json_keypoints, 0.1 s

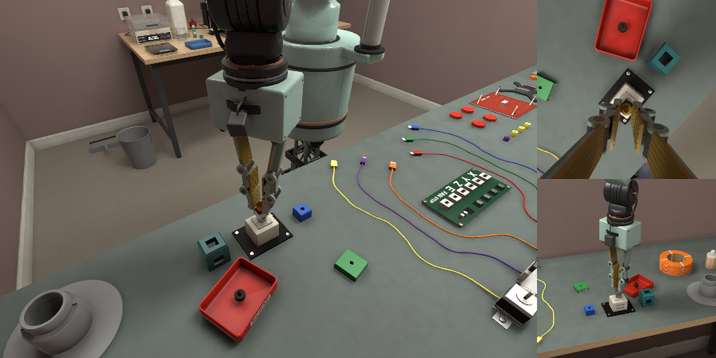R 519 437 114, 0 0 -100, 51 -86 0, 18. Camera 718 767 487, -42 -64 -64, -83 56 -1
{"arm": {"points": [519.3, 437.1, 234.3, 509.3, 452.9, 114.3, 528.7, 420.5, 114.4]}}

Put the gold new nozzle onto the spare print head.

{"arm": {"points": [519.6, 437.1, 231.0, 512.4, 449.5, 110.9, 527.3, 424.5, 111.0]}}
